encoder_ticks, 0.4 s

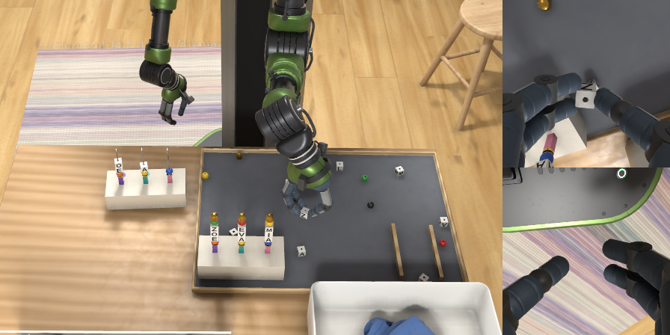R joints -20 -12 37 14 -64 10, 73 -199 505, 0 -1 -100, 100 0 0, 27, tips 0 -23 145, 12 22 147, -12 22 147. L joints 34 11 100 -37 -92 -121, 432 539 932, 0 1 -100, -18 98 1, 10, tips 0 14 145, 12 -12 147, -12 -14 146. Torso joints 684. Base. Camera 1283 1043 2102, -54 -42 -73, -63 78 2
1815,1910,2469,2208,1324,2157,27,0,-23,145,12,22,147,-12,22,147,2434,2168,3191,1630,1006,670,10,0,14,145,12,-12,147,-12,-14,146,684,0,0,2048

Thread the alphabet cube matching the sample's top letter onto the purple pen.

1816,1909,2469,2208,1324,2157,27,0,-23,146,12,21,147,-12,21,147,2285,2145,3269,1625,950,649,0,0,6,142,12,-6,144,-12,-8,144,684,0,0,2048
